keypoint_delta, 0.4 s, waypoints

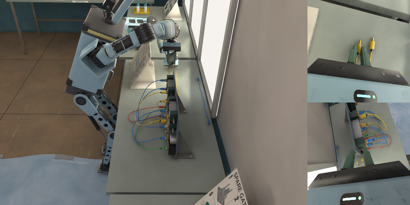R 121 870 1554, -2 77 -64, -100 1 3, 26. L 156 1203 2082, 2 76 65, 100 0 -3, 12. Base. Camera 1218, 1 61 80, 100 -1 0

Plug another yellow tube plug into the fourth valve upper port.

R509532539 L505485503488500499512500499
